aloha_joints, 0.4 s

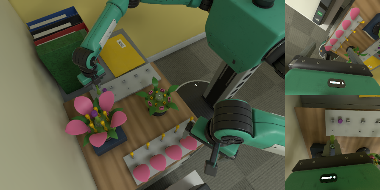R joints 102 20 -113 59 -71 79 113, 761 -174 968, 0 0 -100, -98 -21 0, 13. L joints 122 53 -104 97 -70 99 -112, 575 319 1158, 0 0 -100, 42 -91 0, 110. Torso joints 610. Base. Camera 799 349 1716, -24 -43 -87, -87 50 -1
[2.125, 0.917, -1.812, 1.688, -1.216, 1.730, -1.949, 1.00, 1.773, 0.350, -1.976, 1.032, -1.232, 1.381, 1.973, 0.12, 0.610, 0.000, 0.000, 0.000]

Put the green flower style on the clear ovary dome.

[2.125, 0.916, -1.812, 1.687, -1.216, 1.731, -1.949, 1.00, 1.847, 0.369, -1.910, 1.087, -1.235, 1.479, 1.217, 0.00, 0.610, 0.000, 0.000, 0.000]
